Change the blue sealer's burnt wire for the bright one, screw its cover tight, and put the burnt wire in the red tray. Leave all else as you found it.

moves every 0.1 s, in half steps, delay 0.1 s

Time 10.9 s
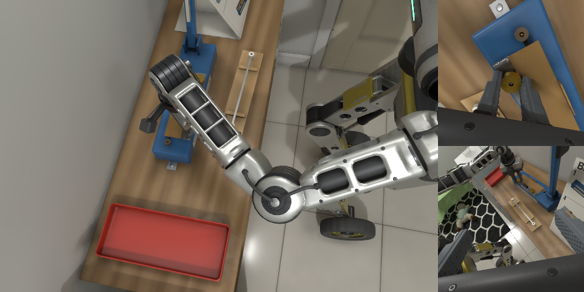C568 R532613442459552425423523559110e604636489 L468698341500600500434500575025e516657290

L497498500500392500500
L497498500500392500500e499496498
L497498500500392500500
L499498498500416500500
L499498498500460500500
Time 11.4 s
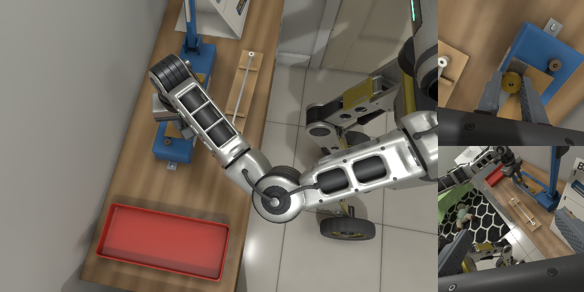C568 R532612442459552425423523559110e604636489 L468698341500600500401500485025e516657290

hold
hold
L499498498498500501514
hold
L499498498500500500500
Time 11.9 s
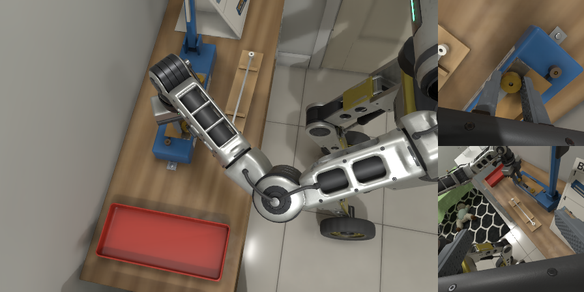C568 R532612442459552425423523559110e604636489 L468697341500600499403500475038e516658290

hold
L500502500500508500500
L501502502500546500500
L500500500500588500500
L500498500500608500500
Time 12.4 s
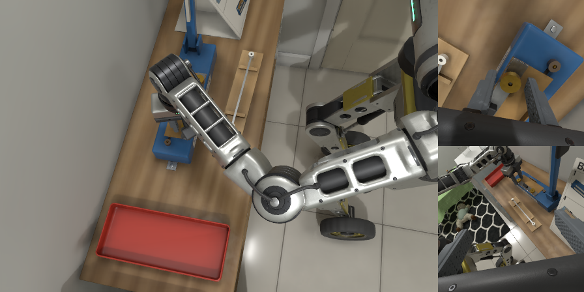C568 R532613442459552425423523559110e604636489 L468697341500600500400500499039e516657290

L500500500500610500500
L500500500500610500500
L500500500500610500500
L500500500500612500500
L500500500500612500500
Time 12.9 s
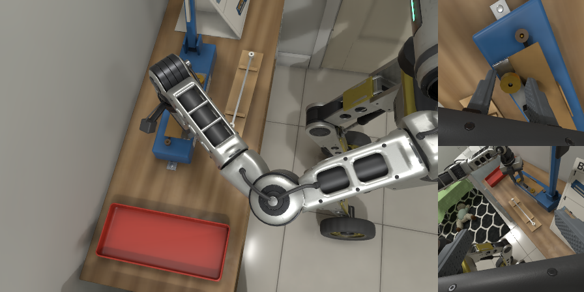C568 R532612442459552425423523559110e604636489 L468697341500600500449500586039e514652287

L500500500500610500500
L500500500500610500500
L500500500500610500500
L500500500499610498500
L500500500500610500500
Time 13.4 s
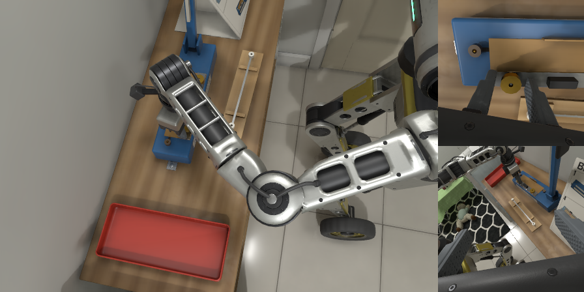C568 R532612442459552425423523559110e604636489 L468697341500600500549500587039e513648285

L500500500500610500500
L500500500500610500500
L500498500500612500500
L500500500500612500500
L500500500500610500500
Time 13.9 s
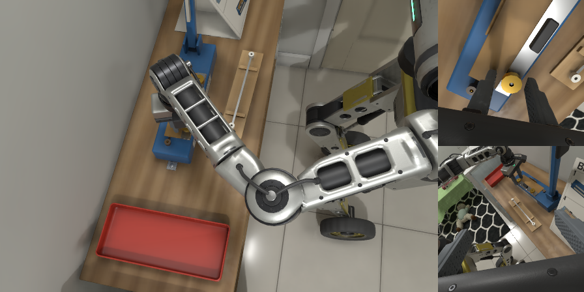C568 R532612442459552425423523559110e604636489 L468697341499600500600501501039e513645285

L500500500499610498500
L500500500499610498500
L500500500500610500500
L500500500500610500500
L500500500500610500500
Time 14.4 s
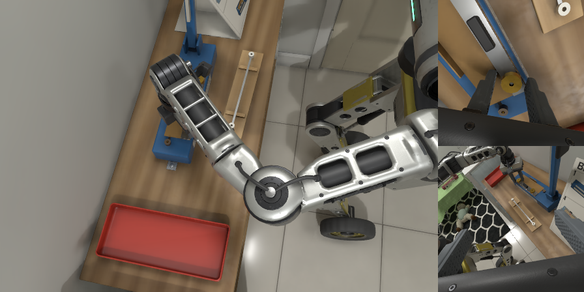C568 R532612442459552425423523559110e604636489 L468697341499600500551500414039e512642284

L500500500499610498500
L500498500499612498500
L500498500500604500500
L500500500500564500500
L500500500500522500500
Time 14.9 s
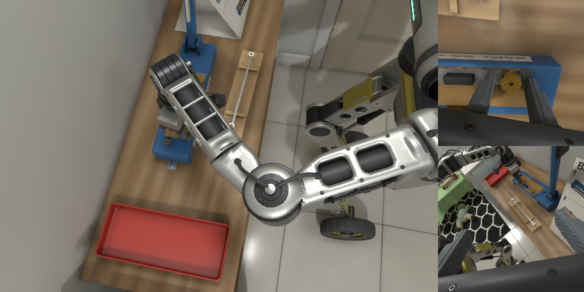C568 R532612442459552425423523559110e604636489 L468697341500600500457499410039e512639284

hold
hold
L500500500500500500481
hold
hold
hold
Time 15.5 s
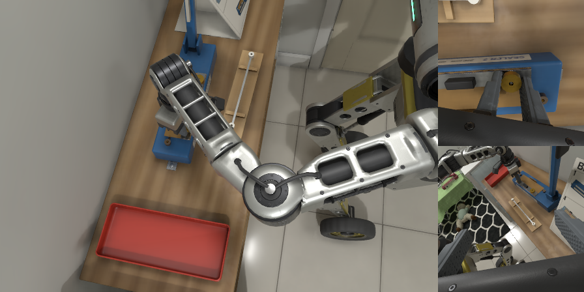C568 R532612442459552425423523559110e604636489 L468697341500600500453499412025e511639284

L500500500500492500500
L500500500500452500493
L500500500500412500504e501514504
L500500500500394500500
L500500500500390500500
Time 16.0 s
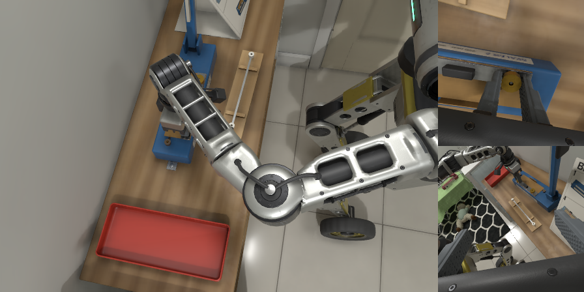C568 R532612442459552425423523559110e604636489 L468697341500600499486499401025e512640284

L500500500500388500500
L500500500500388500500
L500500500501390502500
L498500501501390502500
L498500501500390500500
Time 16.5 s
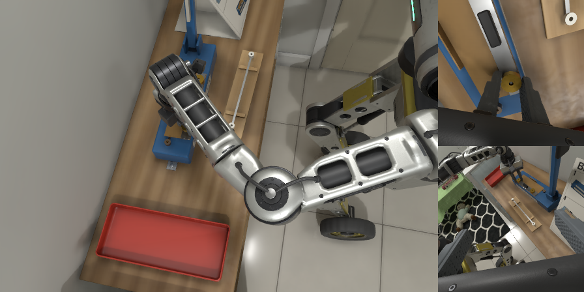C568 R532612442459552425423523559110e604636489 L468697341500600500579500438025e512643284

L498500501500390500500
L498500501501388502500
L498500501501388502500
L498500501501390502500
L498500501498390501500
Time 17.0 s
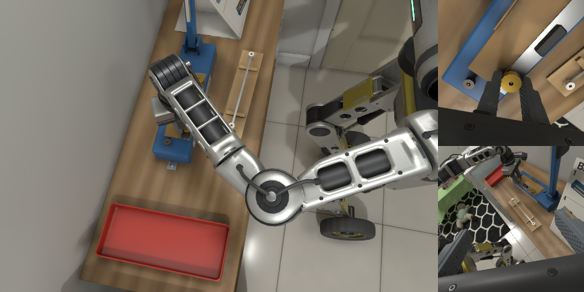C568 R532612442459552425423523559110e604636489 L468697341500600500593500538025e513645285

L497500502498390501500
L497500502500390503500
L497500502500388503500e507518502
L497500500501388502500
L497500500501390502500
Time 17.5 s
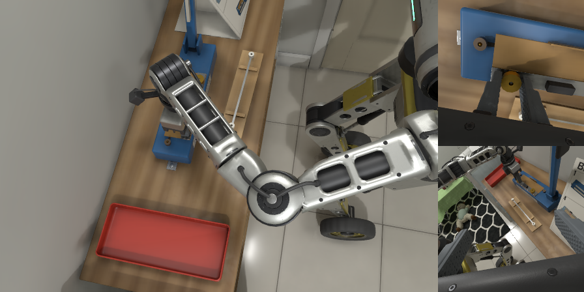C568 R532612441459552425423523559110e604636489 L468697341500600500514500599025e514649286

L497500500498390501500
L497500500498388501500
L497500500498388501500
L497500500500390500500
L497500500500390500500
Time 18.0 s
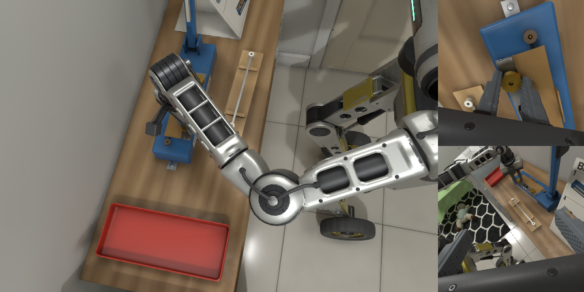C568 R532612442459552425423523559110e604636489 L468697341500600500421500562025e515653287

L497500500498390501500e507522512
L499500498498396501500
L499500498500434500500
hold
hold
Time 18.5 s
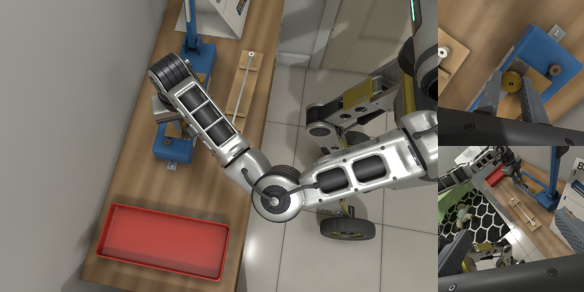C568 R532613442459552425423523559110e604636489 L468697341500600500403500476025e516657290

hold
L499500498500500500515
L499500498500500500513
hold
hold
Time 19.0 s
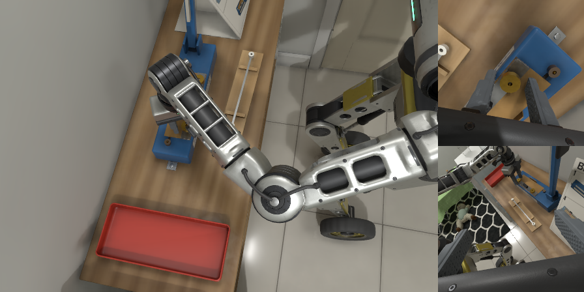C568 R532612442459552425423523559110e604636489 L468697341500600500403500475038e516657290

L501500502500526500500
L500500500500570500500
L500500500500600500500
L500500500500608500500
L500500500500610500500
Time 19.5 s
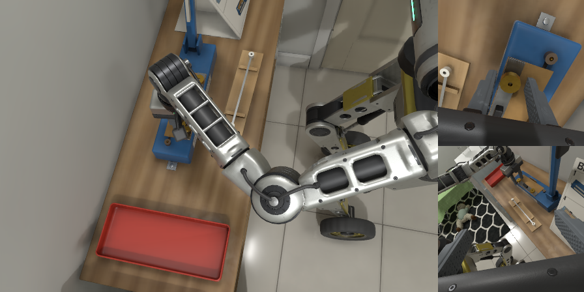C568 R532612442459552425423523559110e604636489 L468697341500600500402500520038e515655289

L500500500500610500500
L500500500500610500500
L500500500500612500500
L500500500502612499500
L500500500502610499500
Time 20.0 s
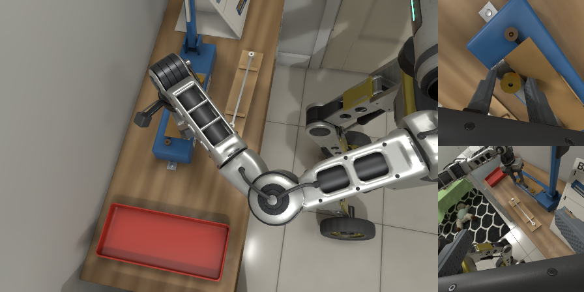C568 R532612442459552425423523559110e604636489 L468697341500600499468501595038e514650286

L498500501500610500500
L500500500500610500500
L500500500500610500500
L500500500500610500500
L500500500500610500500
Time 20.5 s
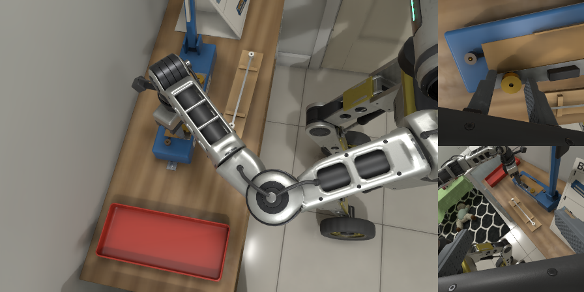C568 R532612442459552425423523559110e604636489 L468697341500600500566500575038e513646285

L500500500500610500500
L500500500500612500500
L500500500500612500500
L500500500500610500500
L500500500499610498500
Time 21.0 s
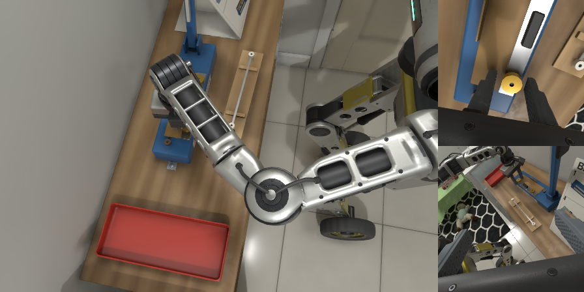C568 R532612442459552425423523559110e604636489 L468697341499600500598501480038e512643284

L500500500499610498500
L500500500500610500500
L500500500500610500500
L500500500500610500500
L500500500499612498500
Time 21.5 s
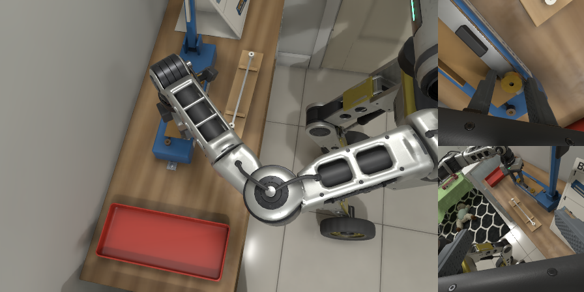C568 R532612442459552425423523559110e604636489 L468697341499600500532500405038e512641284

L500500500499612498500
L500500500500586500500
L500500500500540500500
hold
hold
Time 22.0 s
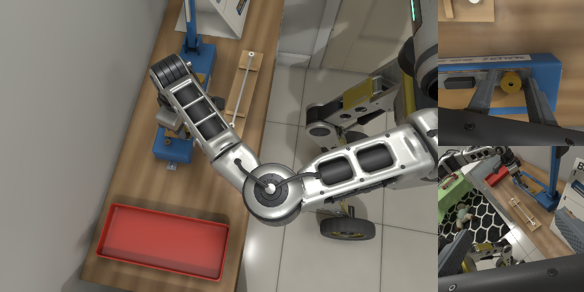C568 R532612442459552425423523559110e604636489 L468697341500600499454499411038e511639284

L500500500500500500500
hold
hold
L500500500500500500482
hold
hold
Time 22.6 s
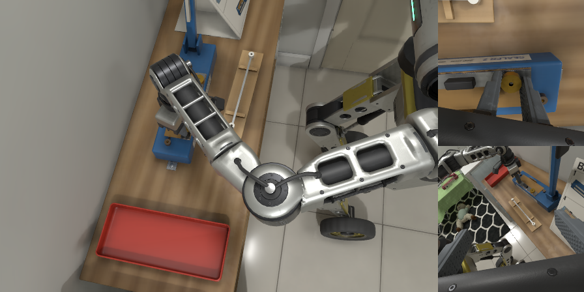C568 R532612442459552425423523559110e604636489 L468697341500600499453499412025e511639284

hold
L500500500500474500493
L500500500500430500504e503512500
L500500500500400500500
L500500500500390500500
L500500500501390502500
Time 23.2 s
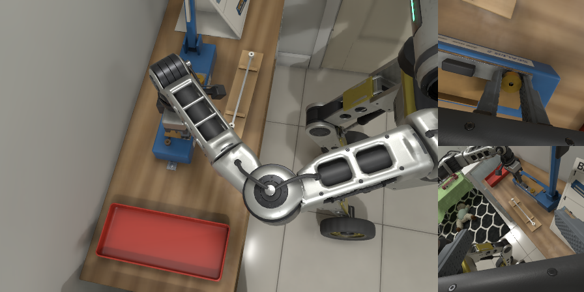C568 R532612442459552425423523559110e604636489 L468697341500600499496499400025e512641284

L500500500501390502500
L500500500500390500500
L500500500501390502500
L498500501501388502500
L498500501500388500500
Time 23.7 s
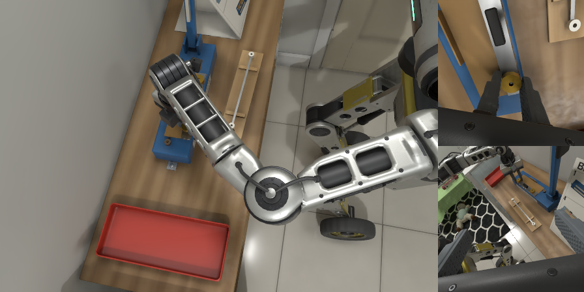C568 R532612442459552425423523559110e604636489 L468697341500600499584500446025e512643284

L498500501501390502500
L498500501501390502500
L498500501501390502500
L498500501501388502500
L498500501500388500500
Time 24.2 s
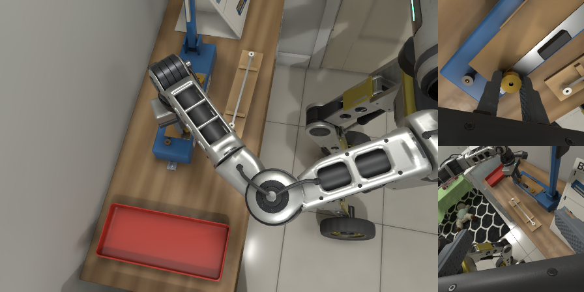C568 R532612442459552425423523559110e604636489 L468697341500600500589500546025e513645285

L497500502500390500500
L497500502500390503500e503518508
L496498501500390503500
L497498500498390501500
L497498500500388500500
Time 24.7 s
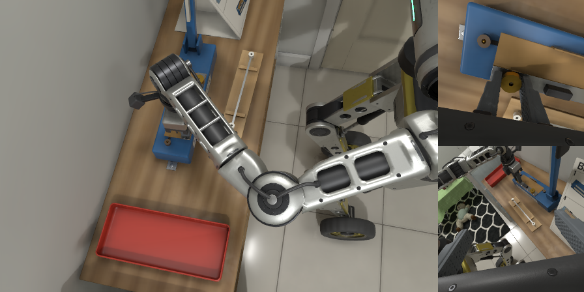C568 R532612441459552425423523559110e604636489 L468697341500600500504500600025e514649286

L497498500501388502500
L497498500498390501500
L497498500498390501500
L497498500498388501500
L497498500498388501500
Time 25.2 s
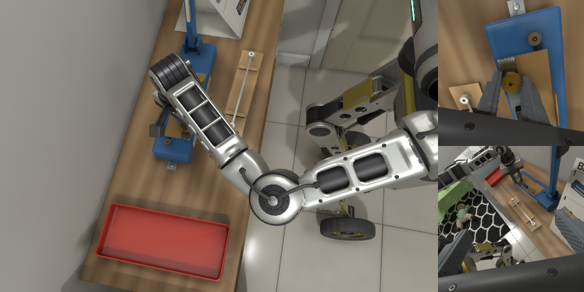C568 R532612442459552425423523559110e604636489 L468697341500600500416500554025e515653288

L497498500501390502500
L499498498501414502500
L499498498500458500500
hold
hold
